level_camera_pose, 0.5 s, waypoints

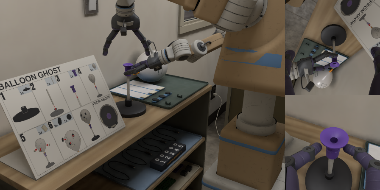R -53 381 1278, -87 43 23, 24 -3 97, 36, tips 0 -27 146, 0 26 146. L -54 258 1093, 0 94 34, -100 0 0, 126, tips 0 75 146, 0 -74 147. Base. Camera 560, 0 36 93, 100 0 0
R487595569413543523524497597036t500500500i500500500 L486565523500594534400500500126t500500500i500500500 B500500500

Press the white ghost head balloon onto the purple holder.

R494594568413543524524497597021t500506498i500493499 L484558527501583555400501501126
